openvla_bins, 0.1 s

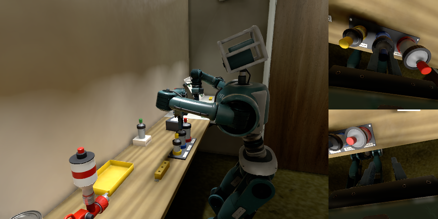R 222 -34 1398, 5 96 28, 31 -28 91, 40. L 103 104 1273, 5 96 28, 32 -28 91, 21. Base. Camera 606, -5 -96 -28

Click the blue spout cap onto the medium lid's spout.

128 128 128 128 128 128 93 128 128 128 128 126 127 22 128 128 128
